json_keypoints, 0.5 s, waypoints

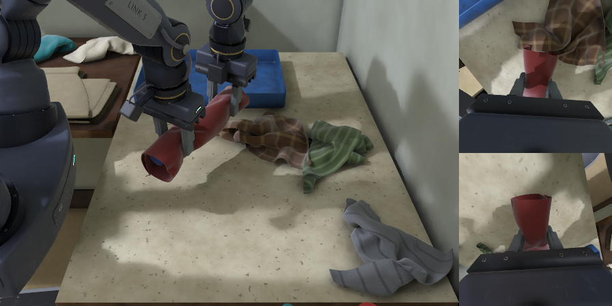R 382 9 114, 4 19 -98, -81 58 8, 42. L 482 127 117, -5 7 -100, 83 -56 -8, 39. Base. Camera 398 -712 611, 9 80 -59, 99 -11 0
{"right": {"points": [377.0, -13.8, 231.6, 407.0, -9.3, 111.4, 356.3, 26.9, 116.3]}, "left": {"points": [488.1, 119.5, 236.4, 506.0, 110.9, 114.4, 457.2, 143.9, 119.3]}, "base": [0.0, 0.0, 0.000]}

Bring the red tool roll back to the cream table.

{"right": {"points": [389.9, -81.6, 226.7, 420.6, -70.7, 107.7, 368.2, -48.3, 109.9]}, "left": {"points": [464.3, 73.3, 228.5, 483.2, 68.6, 107.2, 433.8, 87.7, 110.3]}, "base": [0.0, 0.1, 0.000]}
